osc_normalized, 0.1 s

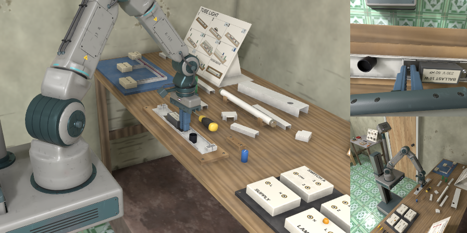R 516 152 882, 1 0 -100, -10 100 0, 8. Base. Camera -136 -902 1528, 45 78 -44, 87 -50 1

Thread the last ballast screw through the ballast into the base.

[0.000, -0.001, 0.003, 0.001, -0.002, -0.315, 0.91, 0.000, 0.000, 0.000]
